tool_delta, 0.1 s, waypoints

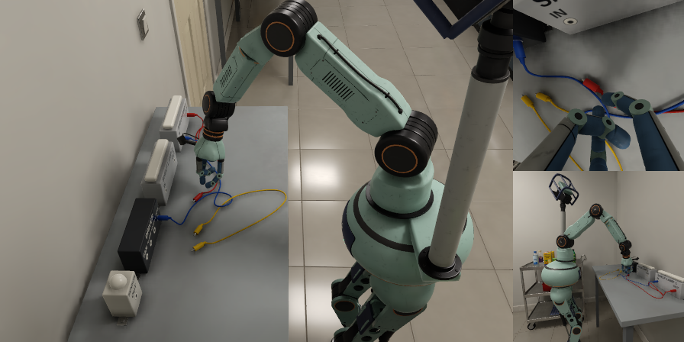R -199 932 991, -25 93 -28, 63 38 68, 20, tips 0 28 102, 11 7 147, -11 6 147. Base. Camera 982, -3 67 74, 100 4 0

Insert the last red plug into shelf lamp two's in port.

R502491525500498495499t500500500i500500500m500500500 B500500500
